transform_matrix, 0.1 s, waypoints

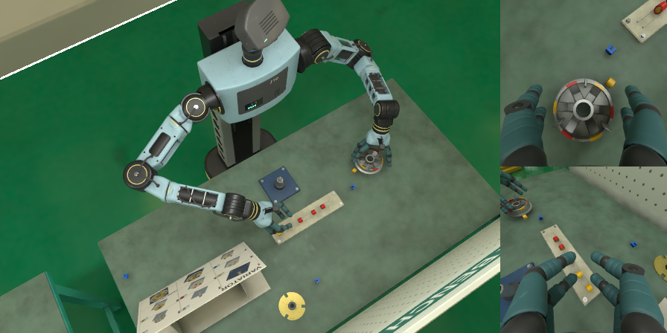R 498 -146 138, 44 63 -64, 82 -57 0, 20, tips 19 -18 131, 19 18 131, -19 18 131, -19 -18 131. L 451 289 57, 36 -29 -89, -63 -77 -1, 112, tips 19 66 131, 19 -66 131, -19 -66 131, -19 66 131. Base. Camera 760 -418 1463, -35 19 -92, 52 85 -2
right matrix: 0.369 0.819 0.438 0.498 0.528 -0.573 0.627 -0.146 0.765 0.000 -0.644 0.138; gripper: 0.020; thumb: 0.019 -0.018 0.131; index: 0.019 0.018 0.131; middle: -0.019 0.018 0.131; ring: -0.019 -0.018 0.131
left matrix: 0.683 -0.634 0.362 0.451 -0.563 -0.773 -0.291 0.289 0.465 -0.005 -0.885 0.057; gripper: 0.112; thumb: 0.019 0.066 0.131; index: 0.019 -0.066 0.131; middle: -0.019 -0.066 0.131; ring: -0.019 0.066 0.131
base: 0.000 0.000 0.000

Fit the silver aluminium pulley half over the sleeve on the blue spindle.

right matrix: 0.370 0.818 0.441 0.498 0.528 -0.576 0.624 -0.146 0.764 0.001 -0.645 0.138; middle: -0.019 0.019 0.131
left matrix: 0.679 -0.634 0.370 0.451 -0.566 -0.773 -0.286 0.289 0.467 -0.015 -0.884 0.041
